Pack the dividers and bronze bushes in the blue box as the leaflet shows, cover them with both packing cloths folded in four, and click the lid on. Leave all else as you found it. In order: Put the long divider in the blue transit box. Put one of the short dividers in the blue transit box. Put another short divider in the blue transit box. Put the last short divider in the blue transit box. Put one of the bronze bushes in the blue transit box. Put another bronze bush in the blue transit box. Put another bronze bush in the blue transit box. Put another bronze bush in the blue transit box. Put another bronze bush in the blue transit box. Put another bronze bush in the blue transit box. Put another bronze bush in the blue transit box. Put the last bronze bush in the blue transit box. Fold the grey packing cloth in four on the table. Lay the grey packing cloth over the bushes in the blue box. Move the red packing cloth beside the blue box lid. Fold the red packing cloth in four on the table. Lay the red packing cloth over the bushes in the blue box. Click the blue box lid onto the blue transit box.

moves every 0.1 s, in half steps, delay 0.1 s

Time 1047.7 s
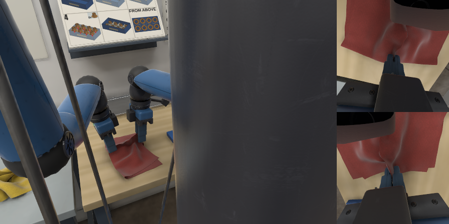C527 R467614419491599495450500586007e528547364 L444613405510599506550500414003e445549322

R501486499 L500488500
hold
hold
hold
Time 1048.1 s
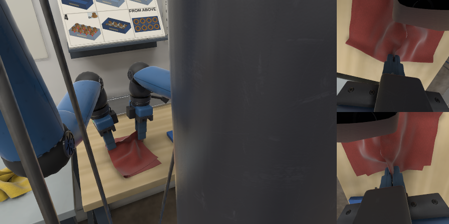C527 R468612419491599495450500586007e528547364 L444612405510599505550500414003e445549322

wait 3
R500496500 L500496497
R500490500 L500490497
R500486500 L500486500
R499486499 L500486500
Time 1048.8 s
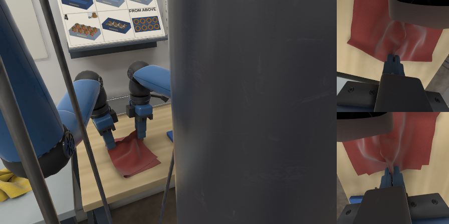C527 R468610419491599495450500586007e528547364 L444610405510599505550500414003e445549322

R499488499 L500488500
R500490500 L500490500
hold
hold
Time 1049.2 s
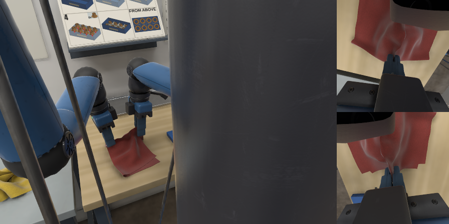C527 R467608419491599495450500586007e528547364 L444608405510599505550500414003e445549322

hold
R500498500501500499500
R503498500503500495500
R503500500505500490500
R501500501506500489500
